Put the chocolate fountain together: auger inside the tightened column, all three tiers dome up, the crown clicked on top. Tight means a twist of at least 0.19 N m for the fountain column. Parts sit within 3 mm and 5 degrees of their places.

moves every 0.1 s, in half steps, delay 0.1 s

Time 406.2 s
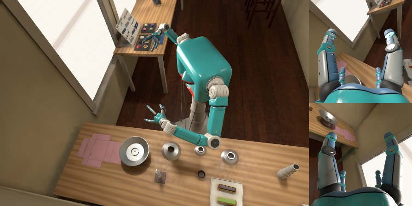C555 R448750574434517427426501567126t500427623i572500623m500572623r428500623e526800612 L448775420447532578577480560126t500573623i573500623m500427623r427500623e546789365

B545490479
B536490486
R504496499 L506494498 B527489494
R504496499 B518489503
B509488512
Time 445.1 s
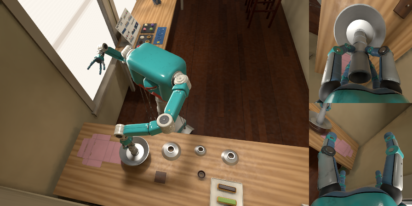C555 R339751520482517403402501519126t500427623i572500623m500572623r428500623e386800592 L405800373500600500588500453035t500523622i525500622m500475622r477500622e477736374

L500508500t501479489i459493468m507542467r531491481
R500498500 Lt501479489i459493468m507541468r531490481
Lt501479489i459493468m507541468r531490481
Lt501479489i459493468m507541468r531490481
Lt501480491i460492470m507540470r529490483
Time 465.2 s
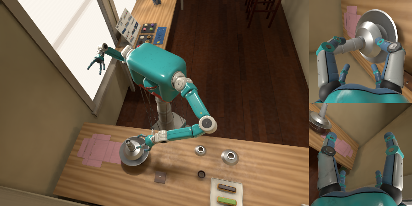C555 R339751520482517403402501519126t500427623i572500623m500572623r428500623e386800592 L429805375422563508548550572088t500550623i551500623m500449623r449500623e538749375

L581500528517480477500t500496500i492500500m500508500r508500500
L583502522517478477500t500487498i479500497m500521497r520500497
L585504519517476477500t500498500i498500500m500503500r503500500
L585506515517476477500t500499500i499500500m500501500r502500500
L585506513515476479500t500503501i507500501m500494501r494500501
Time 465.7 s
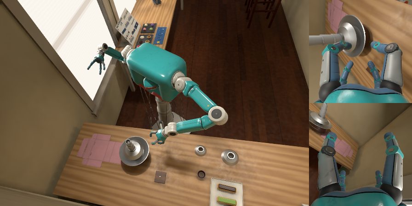C555 R339751520482517403402501519126t500427623i572500623m500572623r428500623e386800592 L453806382436577504539528588065t500541623i537500623m500462623r462500623e552737381

L586508511513476479500t500499500i502500500m500498500r498500500
L584508506513474479500t500498500
L586510505513474479500
L586512503511474479500
L584510502509472478500
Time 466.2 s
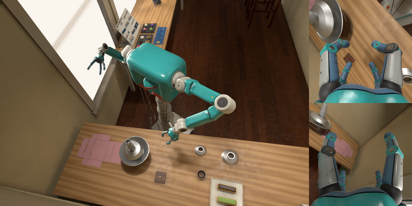C555 R339751520482517403402501519126t500427623i572500623m500572623r428500623e386800592 L477810384452588501520510598069t500541623i541500623m500459623r459500623e561723391

L584512500507470478500
L584512500507470478500
L586514499507472478500
L584514496505472480500
L584514494503470480500
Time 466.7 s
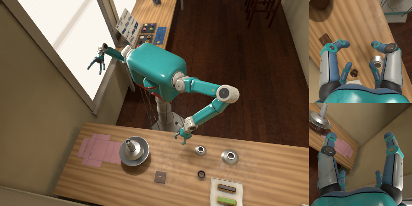C555 R339751520482517403402501519126t500427623i572500623m500572623r428500623e386800592 L501814384471596497493501600069t500541623i541500623m500459623r459500623e565712399

L582514494503470480500
L585516492501468480500e505486516
L587518491501468482500
L587518491501468484500
L591520489501466484500
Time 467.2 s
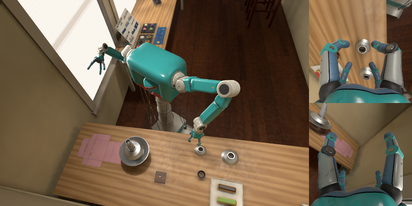C555 R339751520482517403402501519126t500427623i572500623m500572623r428500623e386800592 L525820382490599493464503593069t500541623i541500623m500459623r459500623e566706404

L591522487501466488500
L595524483502466494500
L597526481504464498500
L597528479504464500500
L595530477504464502500
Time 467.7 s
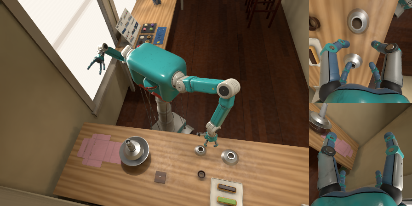C555 R339751520482517403402501519126t500427623i572500623m500572623r428500623e386800592 L551827377499600494435504576069t500541623i541500623m500459623r459500623e566706405

L594530473504464502500
L590534469504464502500
L586536465504464500500
L578540460504466500500
L568540458504468500500
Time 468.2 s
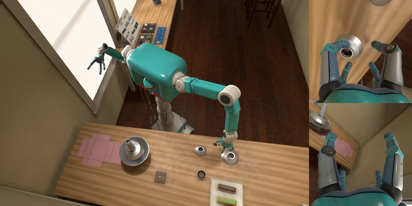C555 R339751520482517403402501519126t500427623i572500623m500572623r428500623e386800592 L577838369500600498413501550069t500541623i541500623m500459623r459500623e568716400

L550534463502474500500
L534526470500482500500
L517512483500490500500
hold
hold
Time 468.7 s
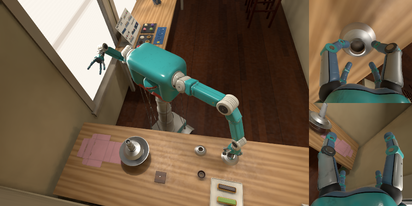C555 R339751520482517403402501519126t500427623i572500623m500572623r428500623e386800592 L587845361499600500406499534069t500541623i541500623m500459623r459500623e566730394

hold
hold
L502512492t500497500i496500500m500504500r504500500
L503528484t500493499i490500499m500510499r510500499
L503536486t500497500i495500500m500505500r505500500
L502534494t500489498i485500497m500515497r515500497
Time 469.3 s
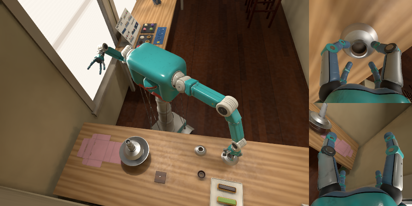C555 R339751520482517403402501519126t500427623i572500623m500572623r428500623e386800592 L587848360499600500406499534064t500539623i538500623m500462623r462500623e566734393

L500520502t500502501i503500501m500497501r497500501
hold
Lt500506501i508500501m500492501r492500501
Lt500495500i496500500m500505500r504500500
Lt500495500i495500500m500505500r505500500
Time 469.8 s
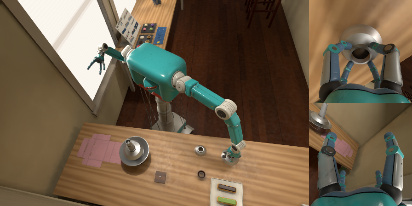C555 R339751520482517403402501519126t500427623i572500623m500572623r428500623e386800592 L587854359500600500406499534061t500538623i537500623m500464623r463500623e565739392

Lt500495500i495500500
Lt500494500i495500500m500505500r505500500
Li495500500m500505500r505500500
Lt500499500i495500500m500505500r505500500
L500494500t500493498i492500498m500508498r508500498
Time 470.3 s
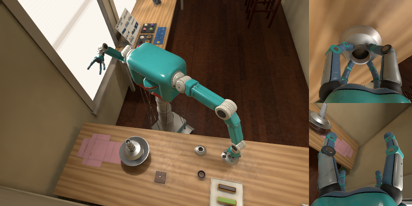C555 R339751520482517403402501519126t500427623i572500623m500572623r428500623e386800592 L587854359500600500406500534048t500531624i531500623m500470623r469500623e565739392

L500478500t500480492i475500489m500525489r525500489
L500460500t500469484i461500476m500539476r539500476
L500450500t500467481i457500471m500542470r542500471
L500454500i458500473m500542472r541500472
L500472500t500469482i459500473m500541472
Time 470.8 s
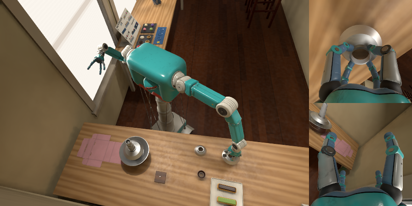C555 R339751520482517403402501519126t500427623i572500623m500572623r428500623e386800592 L587847359500600500406500534044t500529623i529500622m500472623r472500622e566733393

L500488500
hold
hold
L486476501496506498500
L470454504492512498500
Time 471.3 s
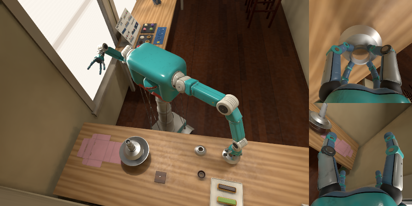C555 R339751520482517403402501519126t500427623i572500623m500572623r428500623e386800592 L587843359500600500406500534044t500529623i529500622m500472622r472500622e566730394

L454438508488518495500
L439428509486522495500
L428426506484524495500
L419430508484524493500e500438540
L413434507484524491500
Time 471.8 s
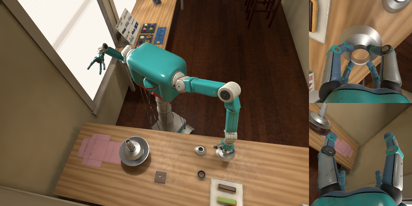C555 R339751520482517403402501519126t500427623i572500623m500572623r428500623e386800592 L571826360503599487415509551044t500529623i529500622m500472622r472500622e567712403

L411438507484524491500
L413442509484524491500
L409444507484524491500
L407448507488524493500
L407450507492524496500
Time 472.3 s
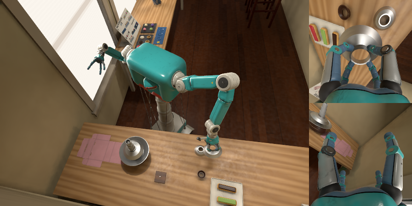C555 R339751520482517403402501519126t500427623i572500623m500572623r428500623e386800592 L546810362506596472430524567044t500529623i529500622m500472622r472500622e565699411

L405450509494526498500
L407452509496526498500
L407456509500524500500
L403456507502526502500
L403458507502526502500e505530474
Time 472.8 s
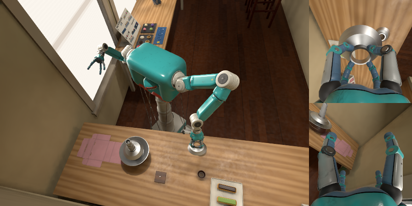C555 R339751520482517403402501519126t500427623i572500623m500572623r428500623e386800592 L520798364500595468448528581044t500529623i529500622m500472622r472500622e565698411

L401458509502526504500
L403460507502526504500
L402462507502526504500
L402464507500524504500
L402464507500524502500
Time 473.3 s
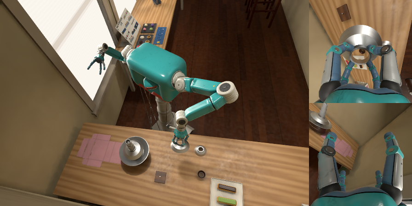C555 R339751520482517403402501519126t500427623i572500623m500572623r428500623e386800592 L492787366490595470469525592044t500528622i529500622m500472622r472500622e564709400

L399466509500526502500
L399468509500526500500
L400468507500524498500e414566427
L398470507502524496500
L397472509506524492500
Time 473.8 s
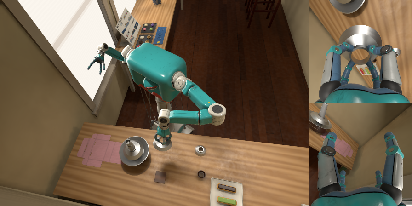C555 R339751520482517403402501519126t500427623i572500623m500572623r428500623e386800592 L464779368483595474491525596043t500528622i529500622m500472622r472500622e548730380

L397474509509524488500
L395476508511524487500
L395478508511526487500
L395480508511526487500
Re500498500 L393486508511524489500e378486504
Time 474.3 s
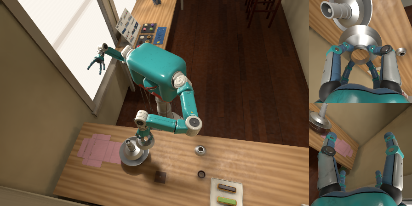C555 R339751520482517403402501519126t500427623i572500623m500572623r428500623e386800592 L435774371490599487517515597043t500528622i529500622m500472622r472500622e514737368

L393494508513524489500e385476514
L397500509513524491500
L411518507510522493500
L434534504508516494500
L464542502504510496500
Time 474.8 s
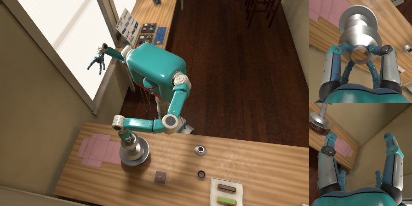C555 R339751520482517403402501519126t500427623i572500623m500572623r428500623e386800592 L408776373499600499539501592043t500528622i529500622m500472622r472500622e482735372

L490540499
L502524500
hold
hold
hold
hold
